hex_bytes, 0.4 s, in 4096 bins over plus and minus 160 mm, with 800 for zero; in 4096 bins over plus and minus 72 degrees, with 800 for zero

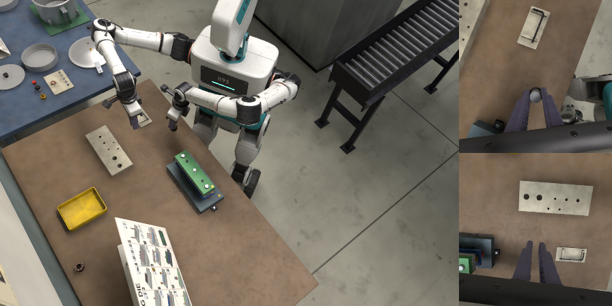R -300 1271 885, 0 100 -1, -54 1 84, 14. L -155 1369 966, -23 97 10, 40 0 92, 24. Base. Camera 1453, 6 86 51, 100 -7 0

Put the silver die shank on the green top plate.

800800800800800800E4670663247A800800800E5A800800800
